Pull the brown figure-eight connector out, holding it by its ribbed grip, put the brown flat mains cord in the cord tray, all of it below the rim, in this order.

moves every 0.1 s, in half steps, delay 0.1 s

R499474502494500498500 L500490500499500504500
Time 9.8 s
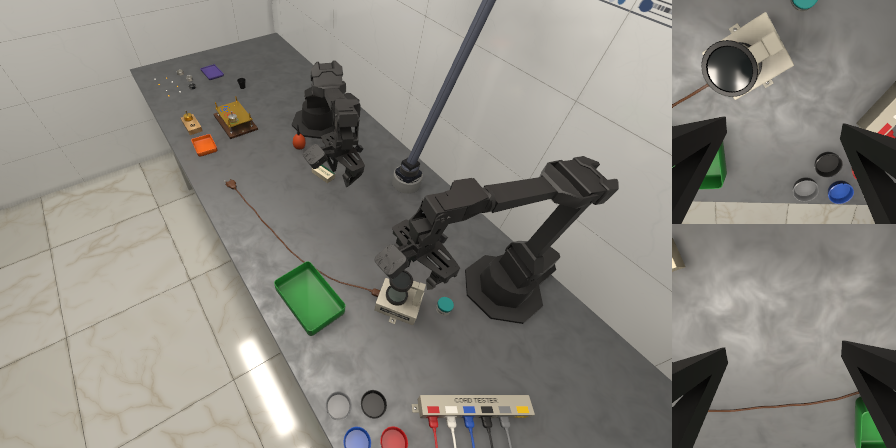C551 R509688444500600501559501419066 L548675357501600500559500419066

E510495
E535483
E567468
R499474502494500500500 E592456
E599453
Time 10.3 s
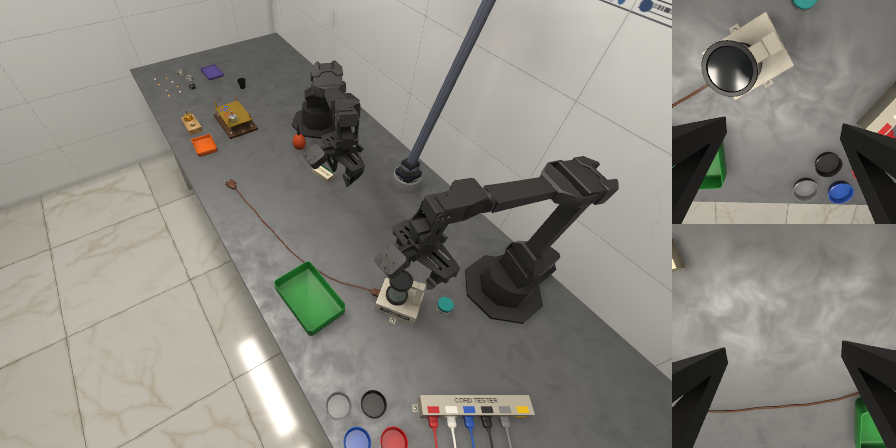C551 R509688444500600501559501419066 L548675357501600500559500419066

E585460
R499474502 E555474
hold
hold
hold
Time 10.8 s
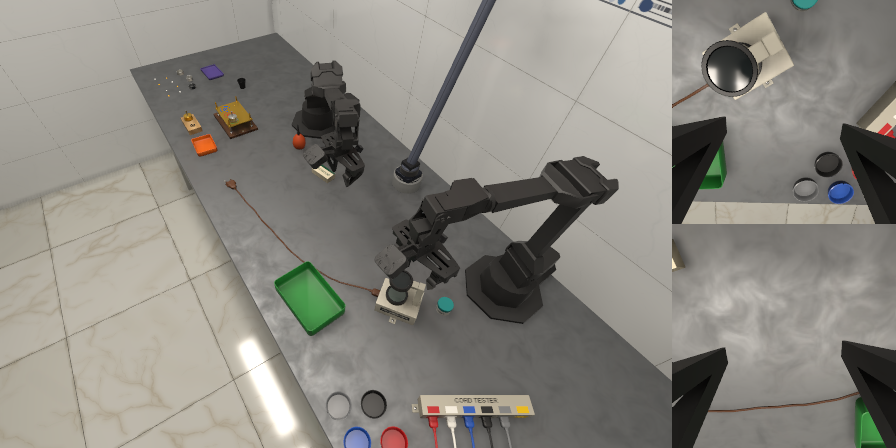C551 R509688444500600501559501419066 L548675357501600500559500419066

hold
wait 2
R490466506490496501500 L490496506500508503500
R478458514486488502500 L476502515500518500495
R459448522477478501500 L458510528502534499500
R441434530470468502500 L440516541503550495496
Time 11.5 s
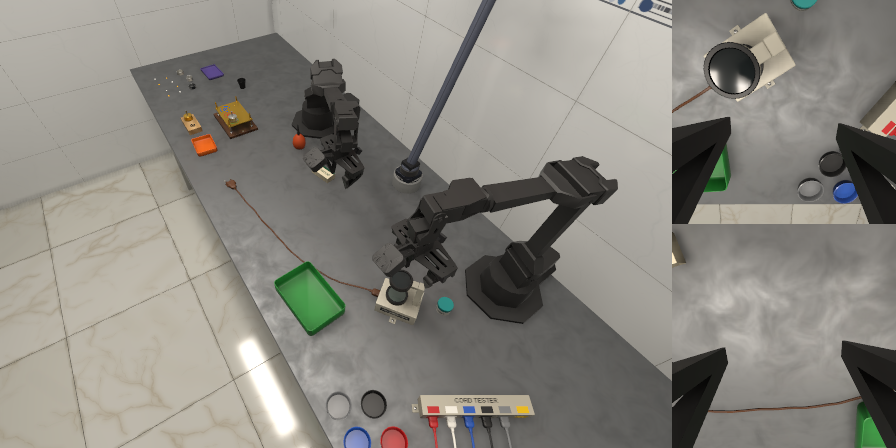C551 R506689445499600500565500424066 L545677359502600501550499413057

R423434540464458504500 L424526555505566490500
R410438546461448507500 L413538567507578483495
R401440551458444507500 L408556574505584475500
R398442553457442508500 L408570574504586468496
R397444555457440508500 L415582570500582463500
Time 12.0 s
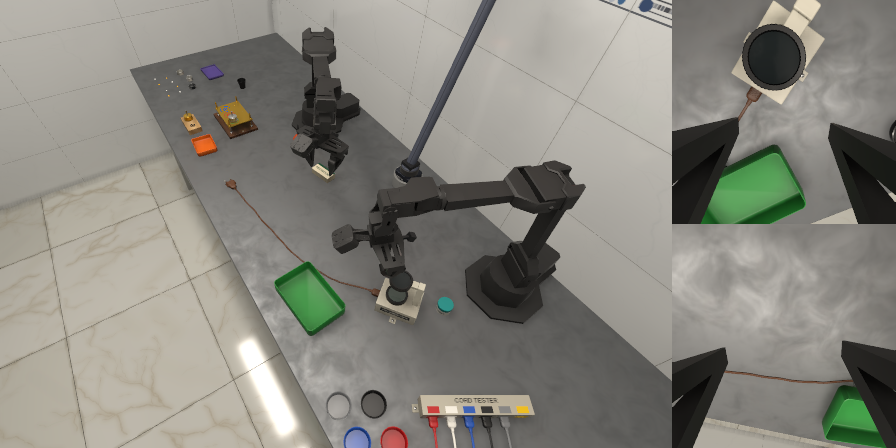C551 R489685453499598479589491455066 L529688372518598499498500400048

R398446553457440508500 L425590563497574460497
R398446553457440508500 L441594551494562463500
R400448552457442508500 L459594538491548468500
R401450551457444508500 L484592522492534475500
R404452551458444510500 L504586507494520484496
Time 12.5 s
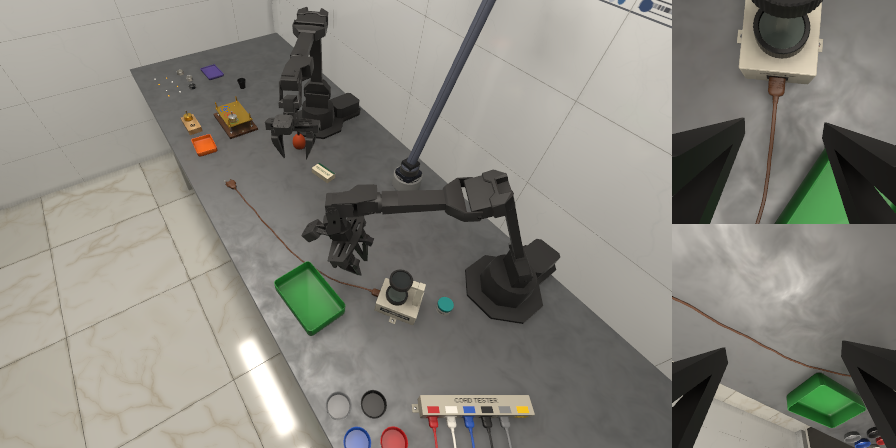C551 R472682462507592461599490496066 L521705380538591486463501407045

R411454547461450510500 L516576494496510490500
R422456544465456509500 L525568489496504493500
R441458535471468506500 L524554488
R457462527477478504500 L518538487497500497500
L511522491
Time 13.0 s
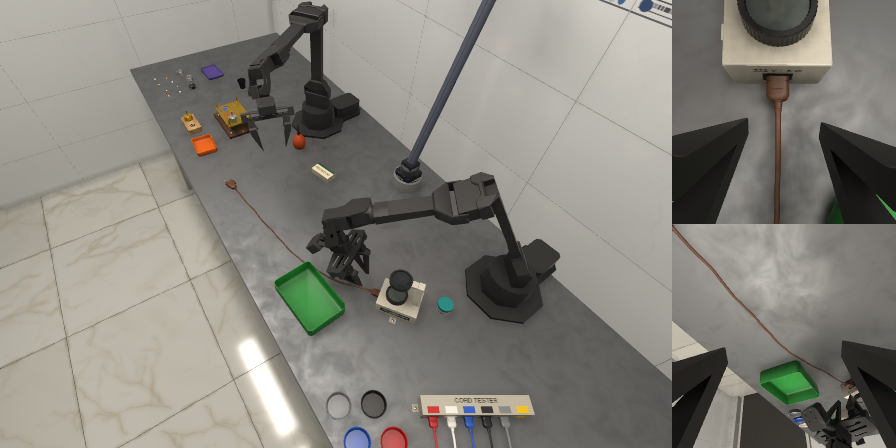C551 R456679469518584448596497528066 L525719378542589483459502409041

R491468513490494501500
R499470508
L502500496
hold
L502498496500498503500
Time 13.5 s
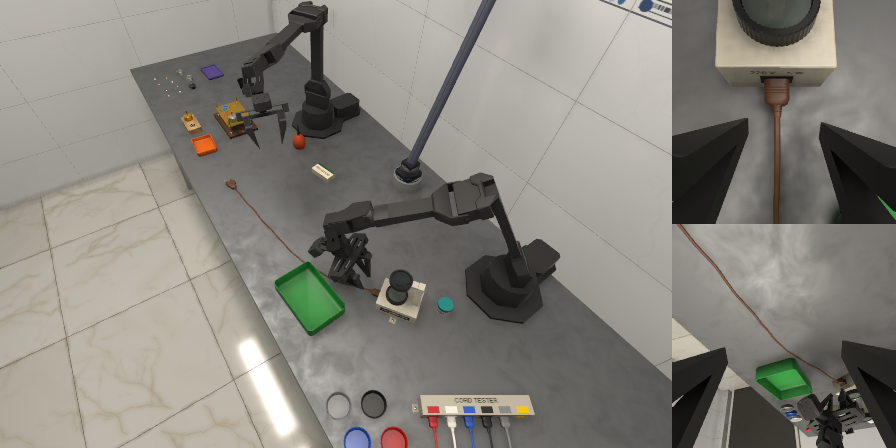C551 R456679470519583448595497530066 L525720378543589482459502409041

L505496496500498506500
L513498497499496508500
L519498497501494510497
L523502496499492511500
L523502493500492513500
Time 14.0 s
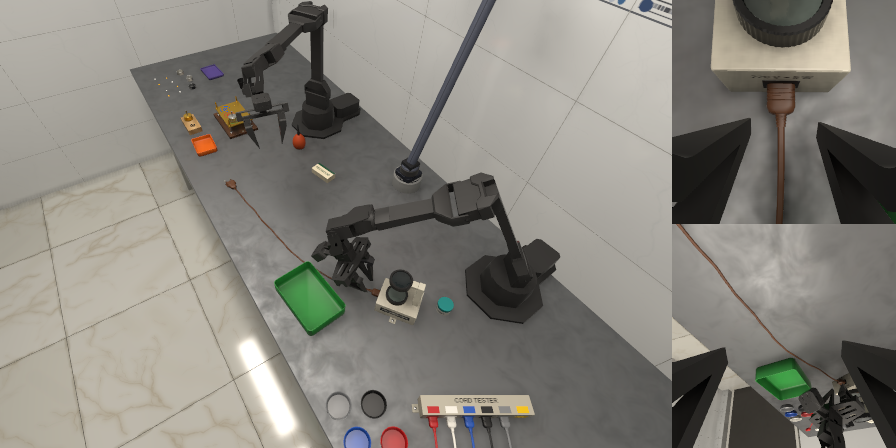C551 R456679470519583448595497530066 L529725378543589483462501407038

L522504495500492513500
L518502493
L510494494
L505488493
hold
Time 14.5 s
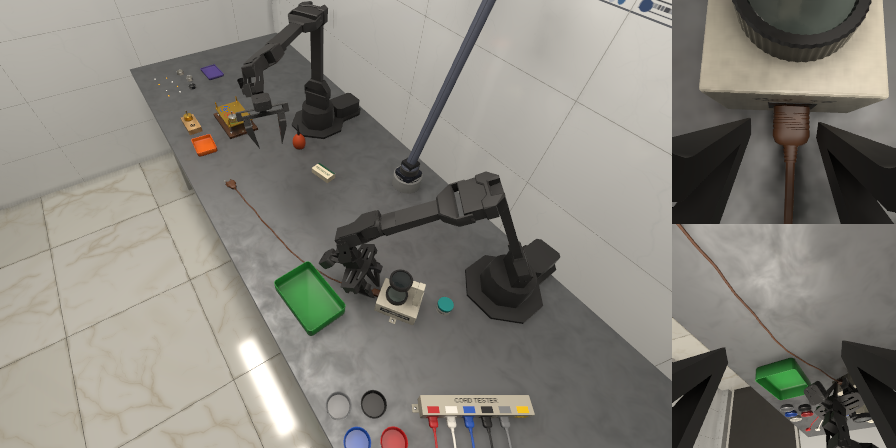C551 R456679470519583448595497530066 L533730377543589485464501407038

hold
hold
hold
L490472498499498508494
L489472496499498508483
L486472493
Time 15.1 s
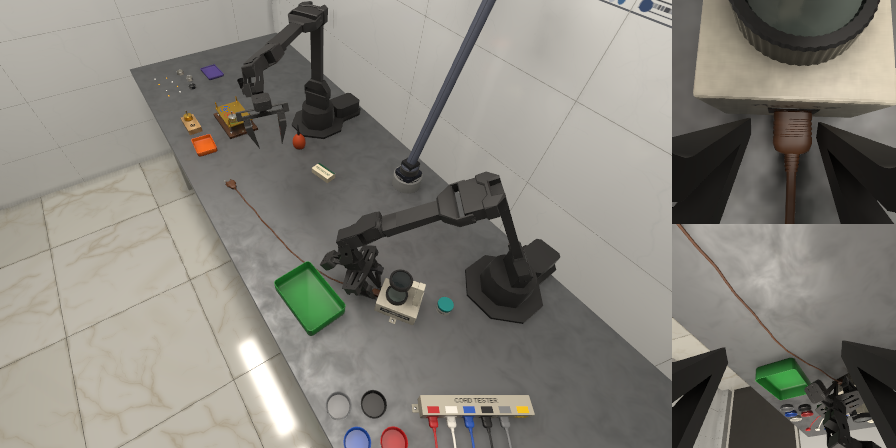C551 R456679470519583448595497530066 L534731377543589485464501407029

L483474493501500510483
L483474499501500510500
L483474499501500510490
L483474499501500510490
L482476500501500510491
L479482503501500507500
L474490507500502506500
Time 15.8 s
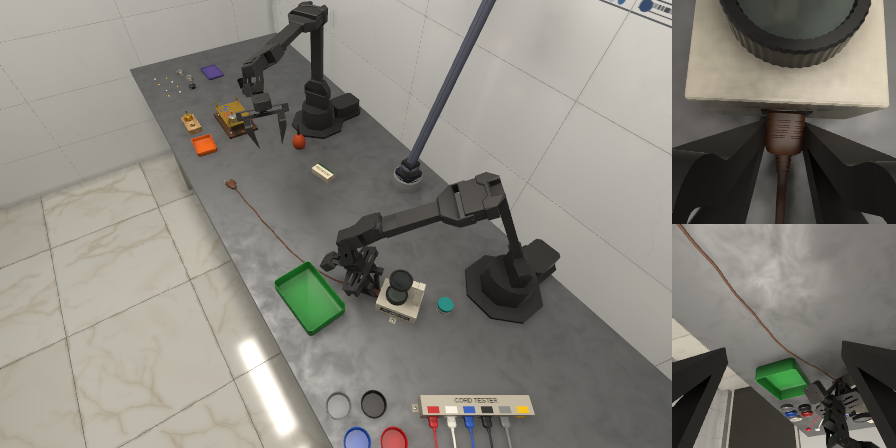C551 R456679470519583448595497530066 L534731376543589485465501406019

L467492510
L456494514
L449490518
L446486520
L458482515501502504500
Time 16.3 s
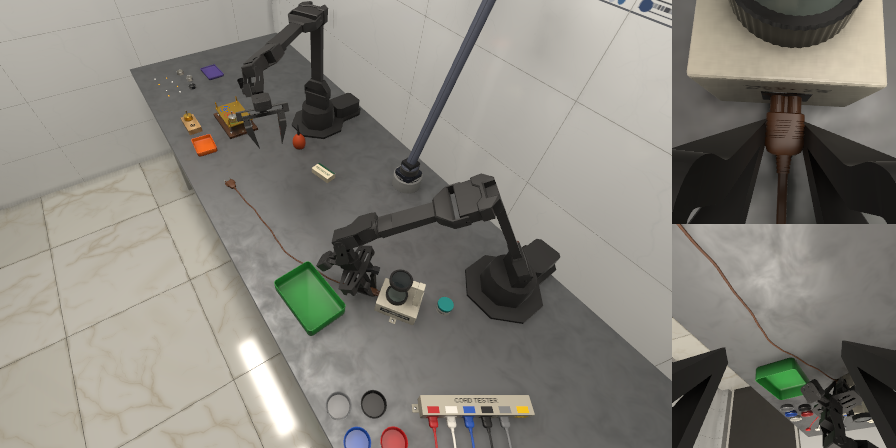C551 R456679470519583448595497530066 L528731378542589484465500406019

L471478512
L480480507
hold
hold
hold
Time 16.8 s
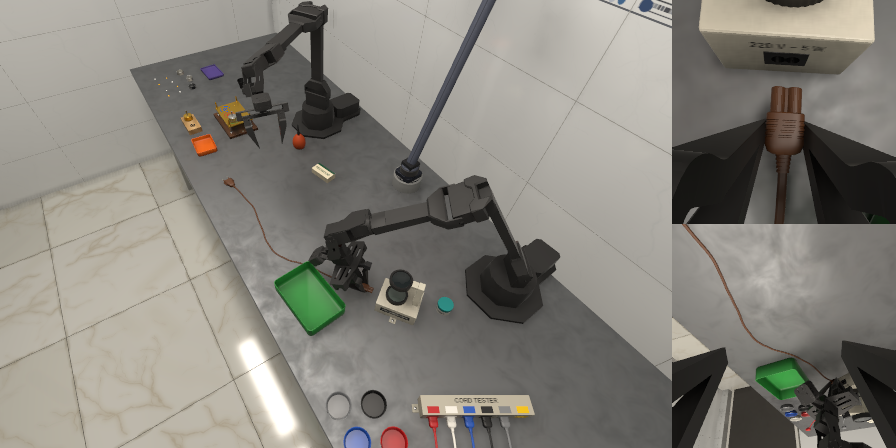C551 R456679470519583448595497530066 L525729379542589485465501406019

L492472499501504507500
L492450494502508514500
L493416485503514521500
L493378474506520532500
L497348463507524539500
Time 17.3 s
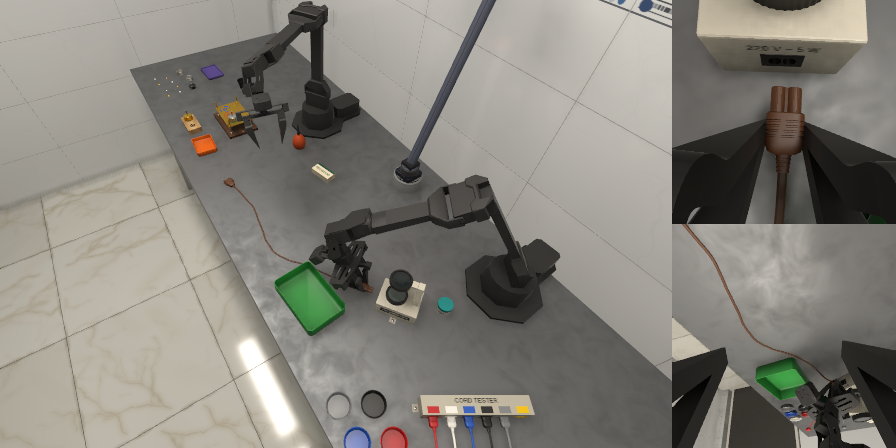C551 R456679470519583448595497530066 L525723378538591484459501409019

L503334455508526543500
L514326449505528546500
L524322442504526547500
L534322439502524548500
L543322437502522548500
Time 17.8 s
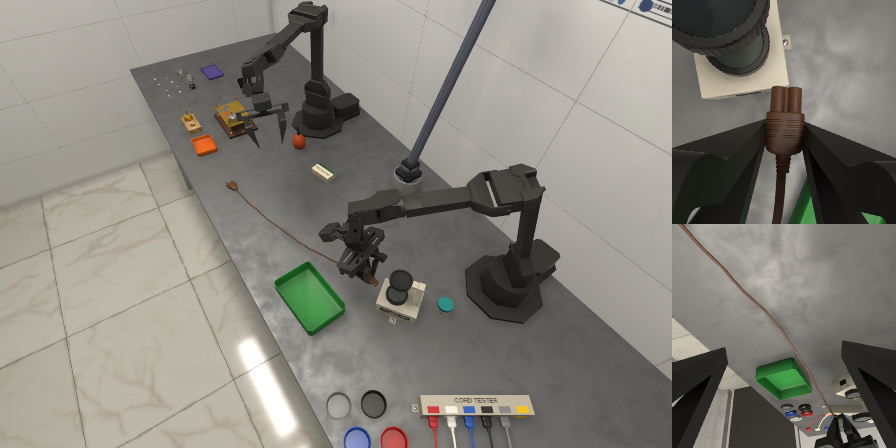C551 R456679470519583448595497530066 L527699369515598484444495417019

L550322436498520549500
L556320436495518552500
L561318436489514554500
L566314438486512557500
L568314444480510560500
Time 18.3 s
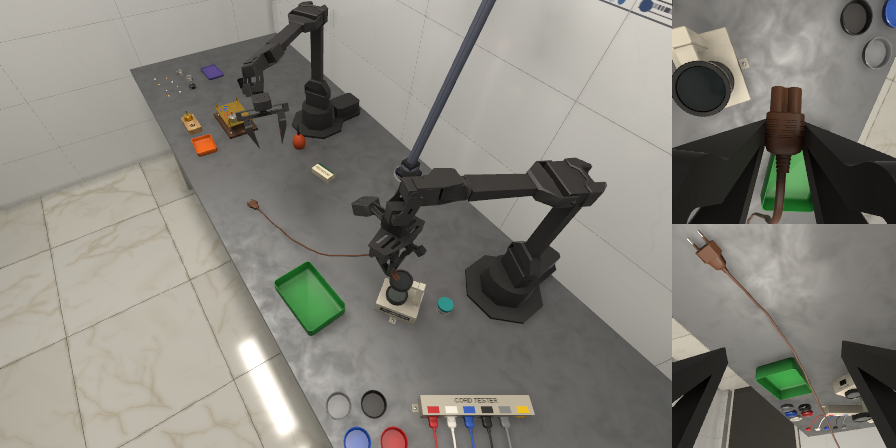C551 R456679470519583448595497530066 L536669357484597483437477426019

L566310448474508565500
L566310454468506567500
L566310457464504568500
L564314461459502569500
L561316466457500569500
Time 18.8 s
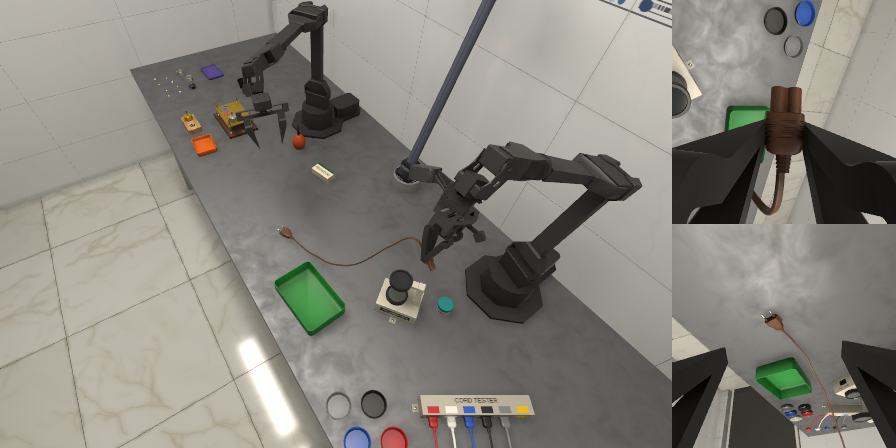C551 R456679470519583448595497530066 L547636346446578469449440438019

L555322471457498566500
L547330478457496563500
L538340486460498558500
L524352495462500554500
L501372507468506546500
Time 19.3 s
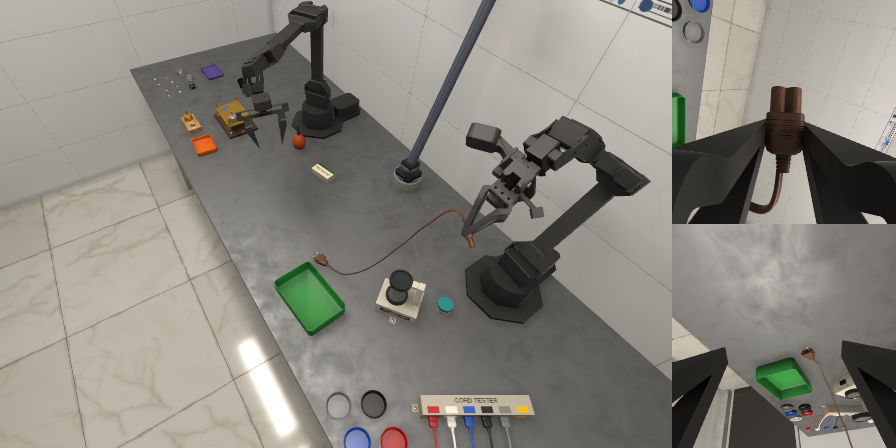C551 R456679470519583448595497530066 L553608341423544453477413457019

L474392519475512538500
L450412537479520531500
L427434553485526526500
L407452567489532520500
L399462582493534519500
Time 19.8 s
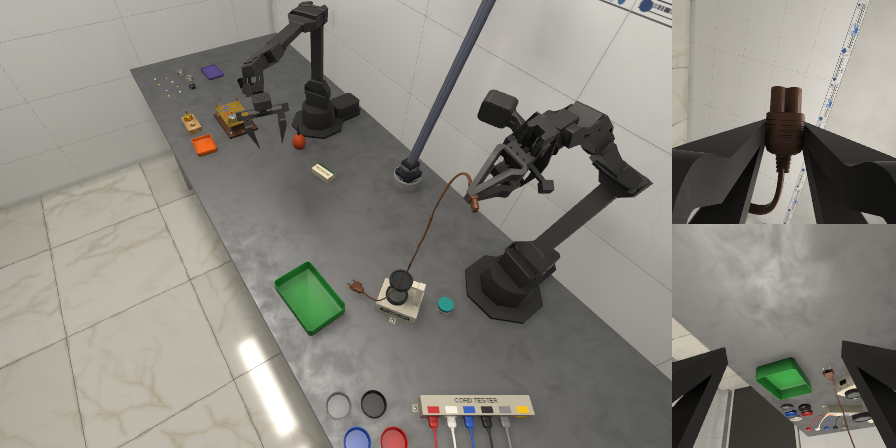C551 R456679470519583448595497530066 L543594347411522460490405470019

L397468594494534518500
L395474601496534517500
L396480606497532515500
L399484606499530514500
L408486598500526513500
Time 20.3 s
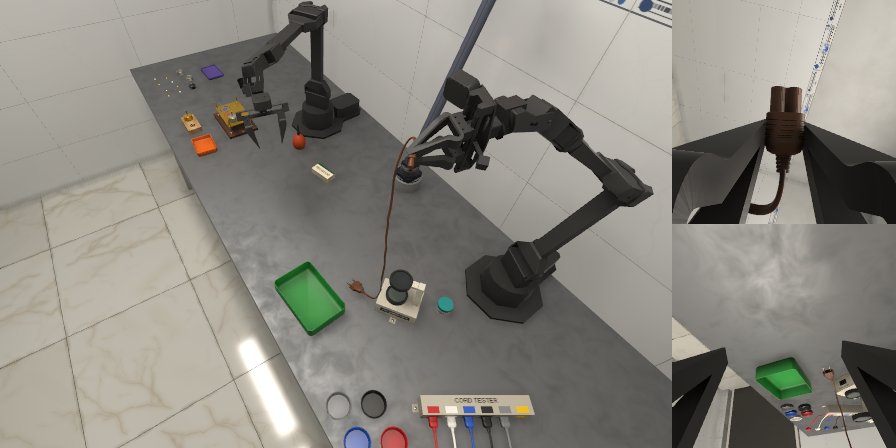C551 R456679470519583448595497530066 L525592364404514478492404473019

L418488589501522510500
L437488571501518510500
L456488554
L476486534501508507500
hold
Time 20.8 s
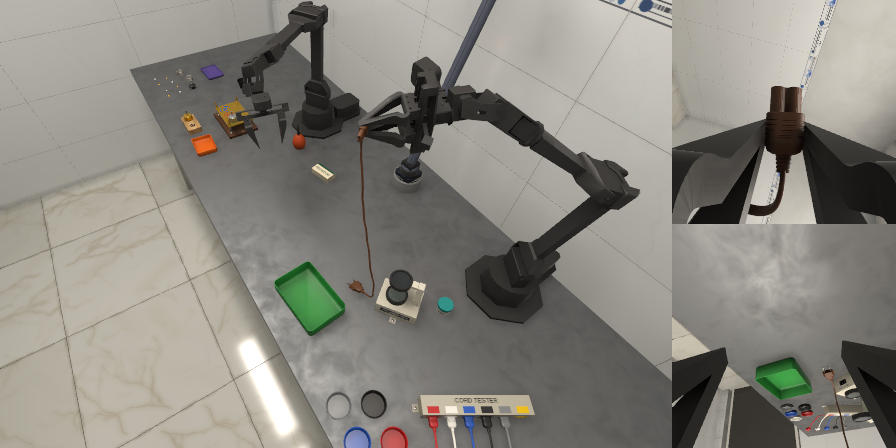C551 R456679470519583448595497530066 L511593378401511490492404474019

hold
hold
hold
hold
hold
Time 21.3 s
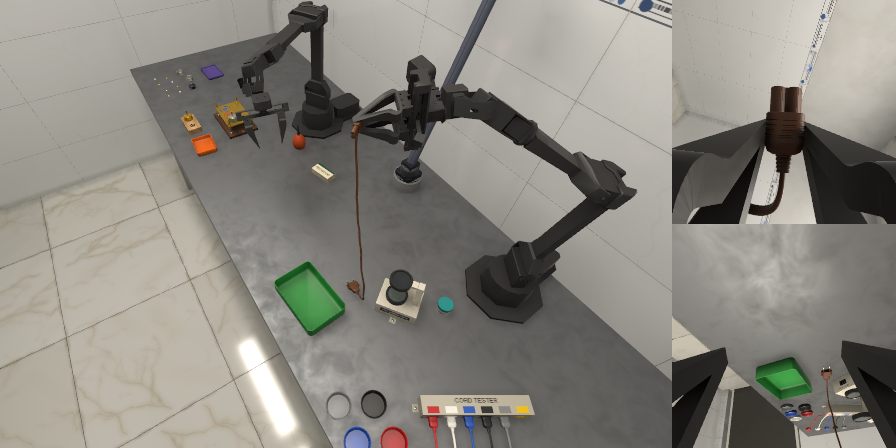C551 R456679470519583448595497530066 L510593379401511491492404474019

hold
hold
hold
hold
hold
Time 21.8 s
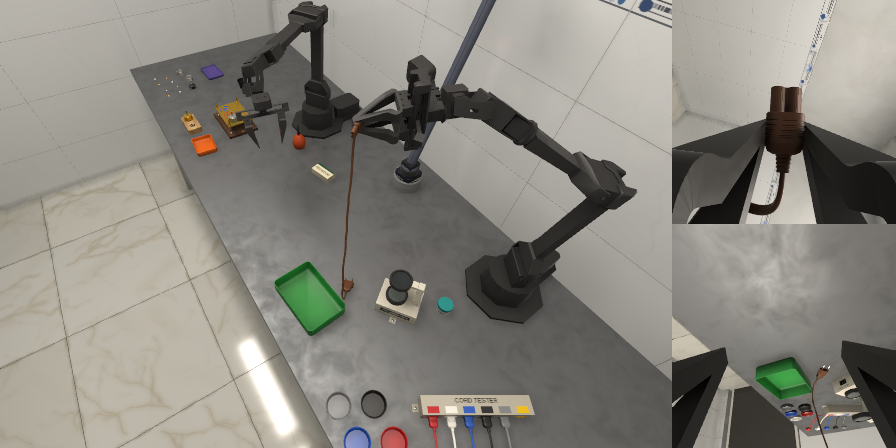C551 R456679470519583448595497530066 L510593379401511491492404474019

hold
hold
hold
hold
hold
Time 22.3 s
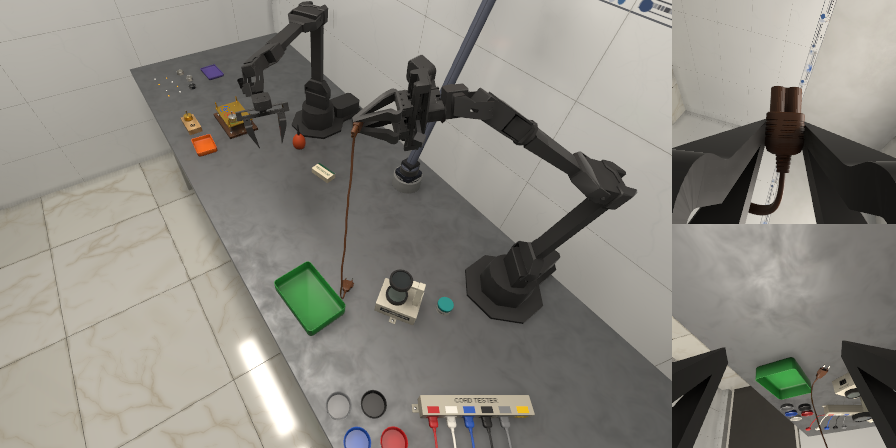C551 R456679470519583448595497530066 L510593379401511491492404474019

hold
L503484503
hold
hold
hold
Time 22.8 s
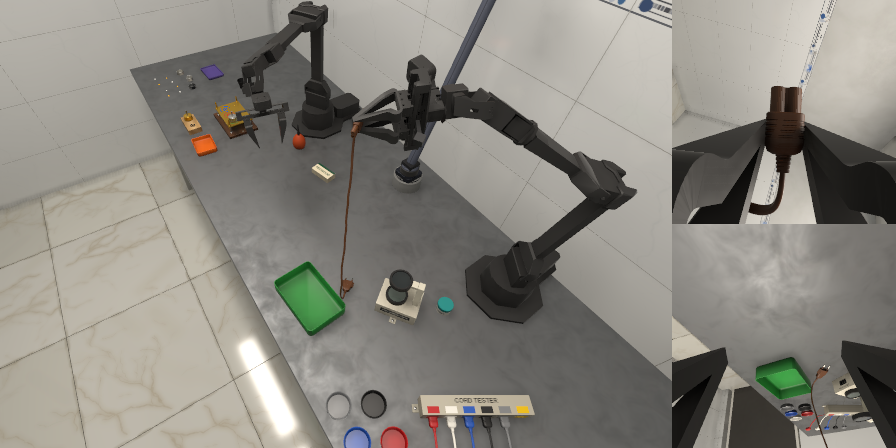C551 R456679470519583448595497530066 L510593379401510491492404474019

L503474497502500509500
L502462490503498513500
L503442479507496520500
L504424470511496528500
L504410468513496531500
L502402466515496532500
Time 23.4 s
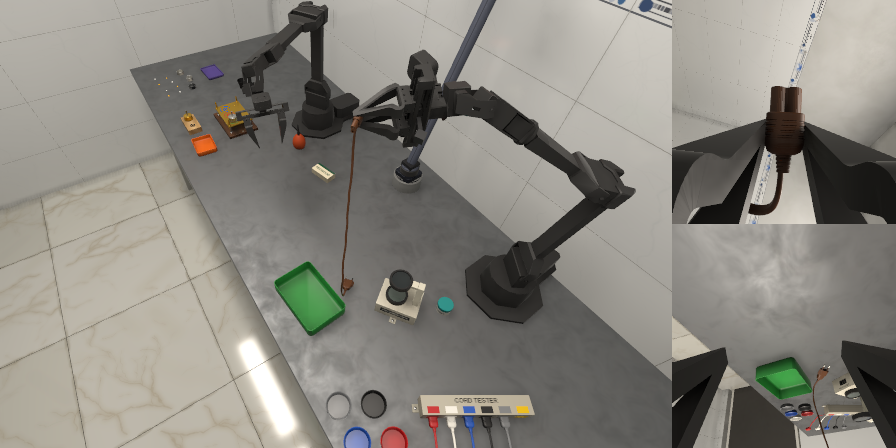C551 R456679470519583448595497530066 L510585376401501490502405469019

L504402470515498529500
L505406475514500528500
L507414481512500526500
L505420485511500525500
L501428486510500521500
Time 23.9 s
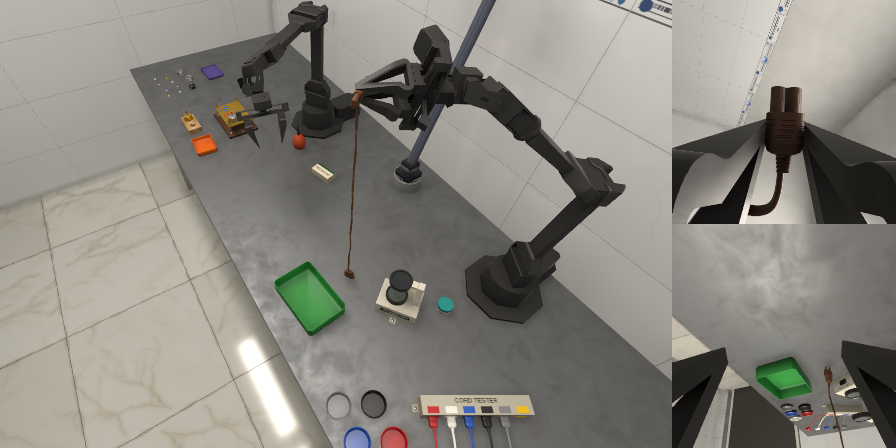C551 R456679470519583448595497530066 L509571372401487489516409462019

L497434484507500520500
L489438478507500520500
L482442473505498522500
L476446466502496524500
L472450461501496526500
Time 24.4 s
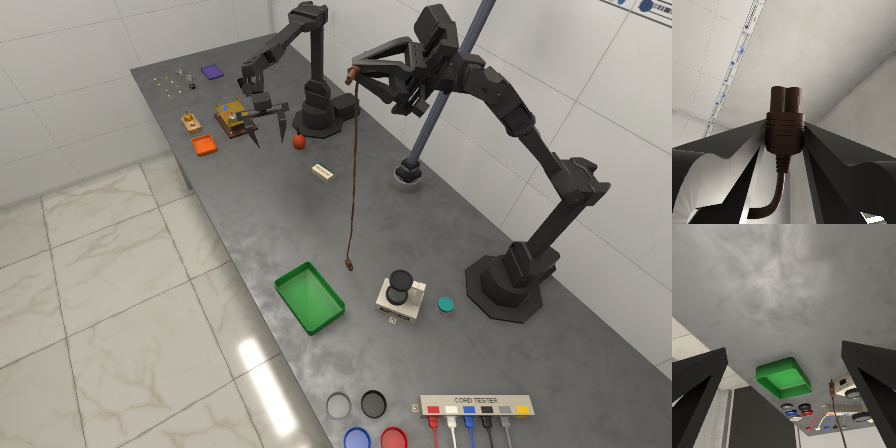C551 R456679470519583448595497530066 L506561369403477488526413458019

L469458458498494528500
L471466457496494530500
L472478455497492524500
L476488454497492515500
L482500458498492507500
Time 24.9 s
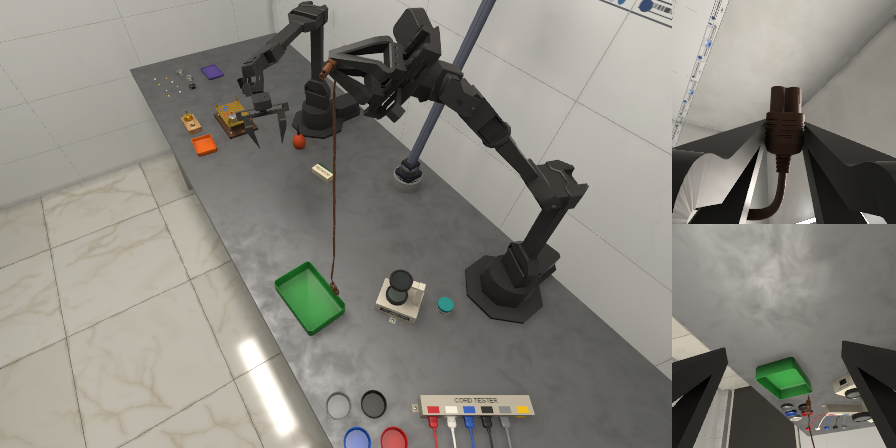C551 R456679470519583448595497530066 L498558360409463484540418460019

L490508464498494501500
L503510476499496498500
L516512488500498494500
L522518504501500489500
L537512521501502486500
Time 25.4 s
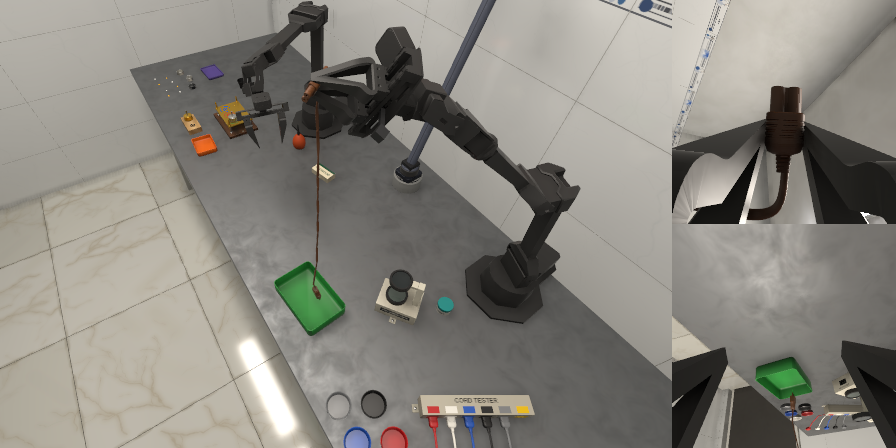C551 R456679470519583448595497530066 L493564355407467482537416461019

L548508538501504486500
L547510552501508486500
L542518561501510486500
L539522564501510486500
L538520565500510487500
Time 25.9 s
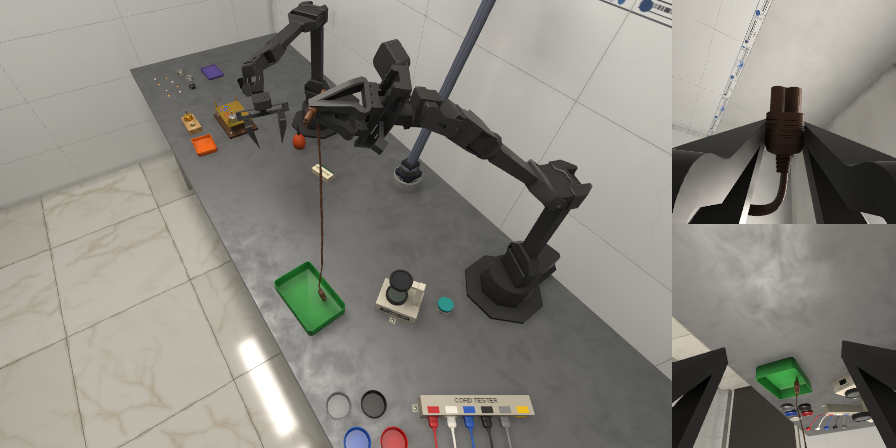C551 R456679470519583448595497530066 L494574361403482485523412459019

L538518565501510489500
L535514562501510489500
L534512558501508489500
L532510549499506490500
L531508542501504492500
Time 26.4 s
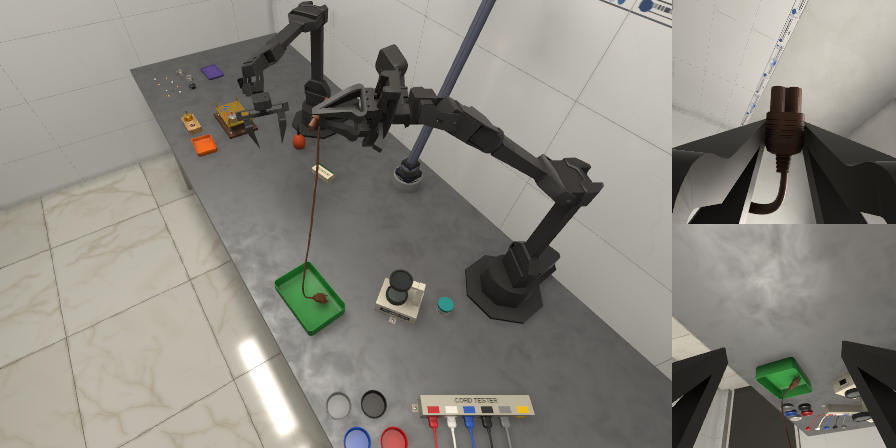C551 R456679470519583448595497530066 L494585373400497491507410457019

L527508532501502492500
L525508523501500492500
L523506514499500490500
L521502509501498492500
L518496503500498494500
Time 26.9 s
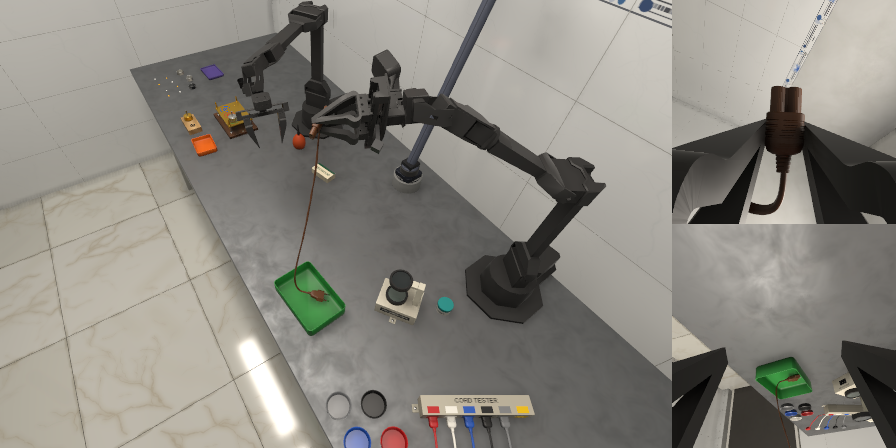C551 R456679470519583448595497530066 L494593377401508491497410457019

L515490503500498497500
L514484501
hold
hold
hold
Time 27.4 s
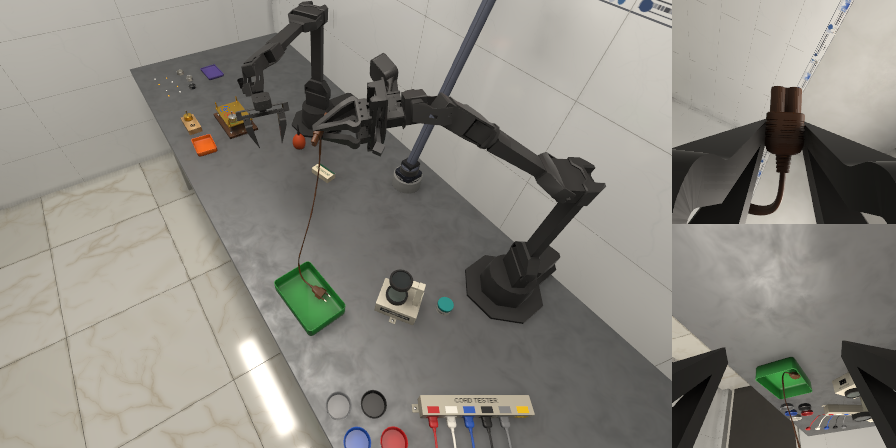C551 R456678470519583448595497530066 L494595376401512490494410458019

hold
hold
hold
hold
hold
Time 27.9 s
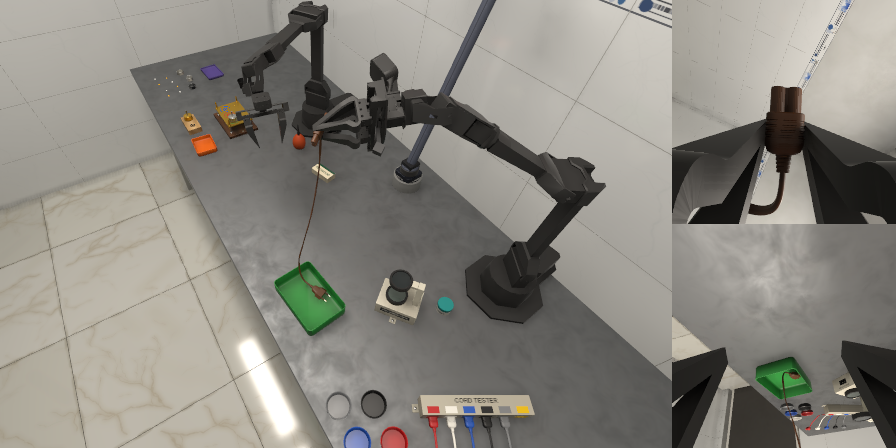C551 R456678470519583448595497530066 L494595376401511490494410458019

hold
hold
hold
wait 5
L506488489500494500500
L502500475500488494500
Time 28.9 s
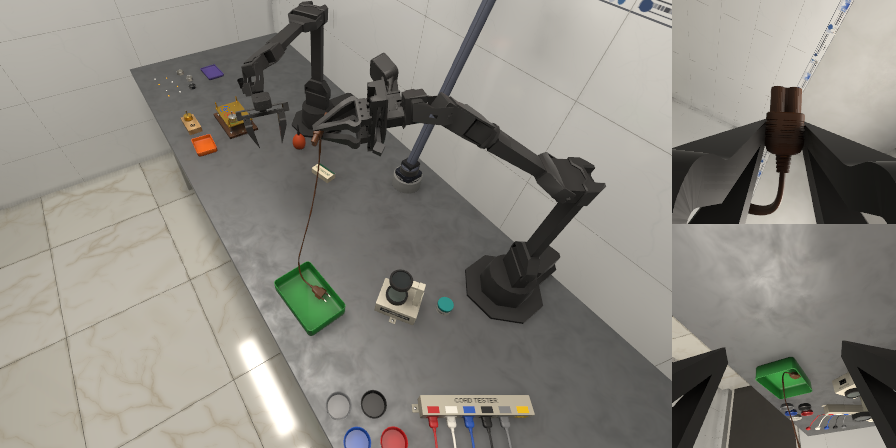C551 R456678470519583448595497530066 L494595376401511490494410458019

L502512451498480486500
L505522429497474479500
L514530412498466473500
L521538402497462469500
L530548400500462466500
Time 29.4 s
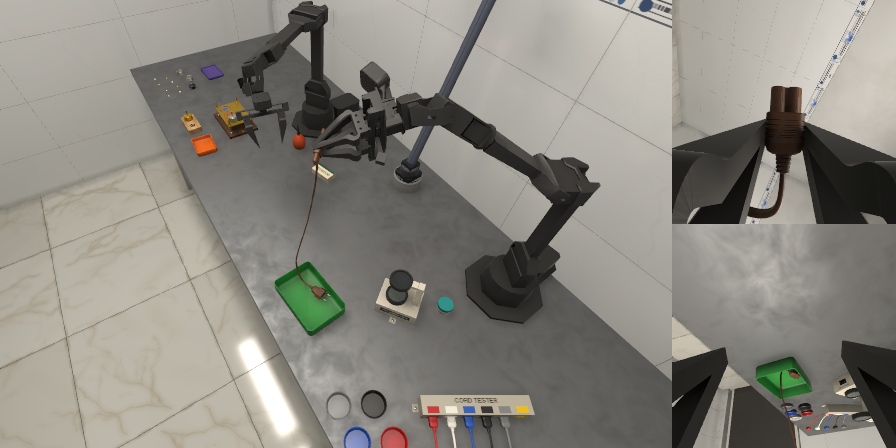C551 R456678470519583448595497530066 L495601366406525475487410457019

L540554405500464463500
L552558413503468463500
L565558423506470464500
L577558436508474464500
L590560448513478463500
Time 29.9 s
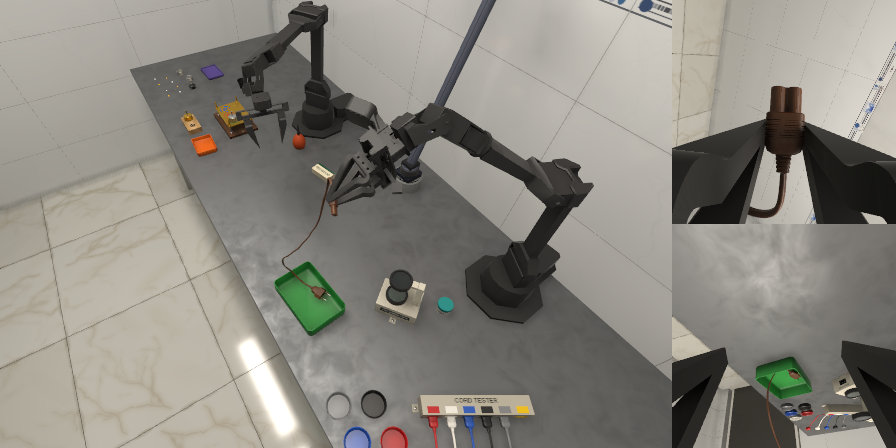C551 R456678470519583448595497530066 L503616348426551456472417451019

L599558462515482463500
L608552473520484465500
L613550484522486465500
L614552494525488465500
L616552506527490467500
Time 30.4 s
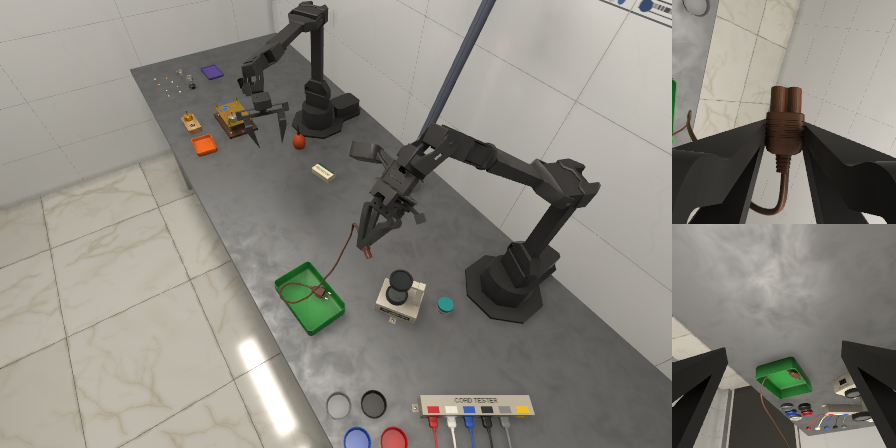C551 R456678470519583448595497530066 L517632342448574457457434439019

L615550514526490469500
L615546520525492473500
L612542522523492478500
L605534523518494481500
L595526524515494487500
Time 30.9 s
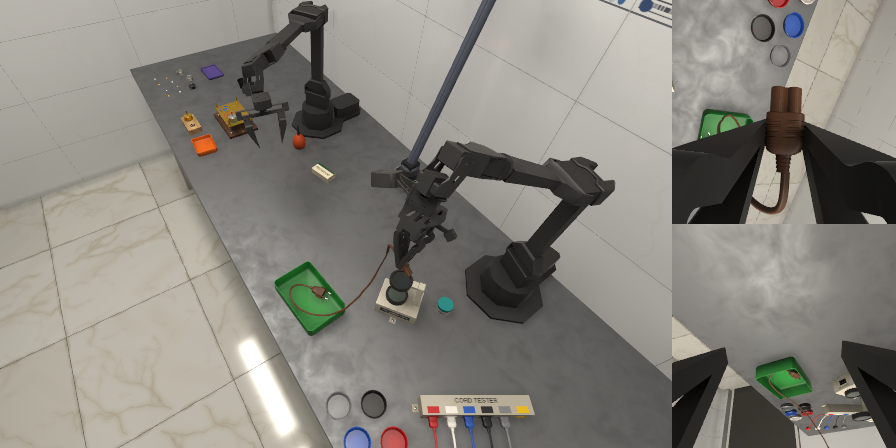C551 R456678470519583448595497530066 L536646344470590470448458426019

L576516521511496491500
L560506517
L542496512503498500500
hold
hold
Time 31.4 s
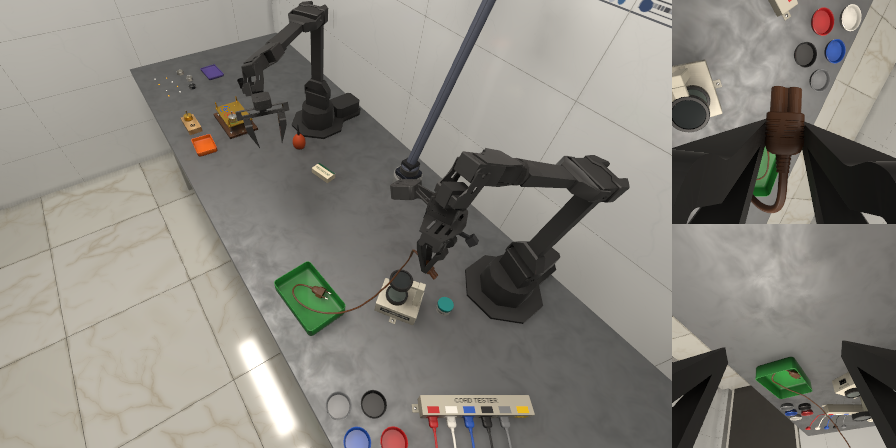C551 R456678470519583448595497530066 L547651347478594476446467422019

hold
hold
L502492511504492502500
L490500522509484498500
L470510542518470493500
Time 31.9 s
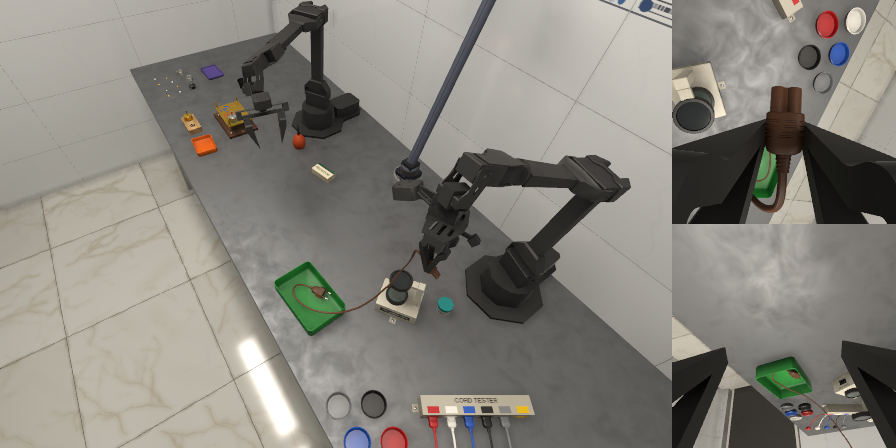C551 R456678470519583448595497530066 L547652348479595477449469419019

L450522559525456489500
L436526576529442488500
L431526589532434488500
L425522594532430491500
L424518595532430494500
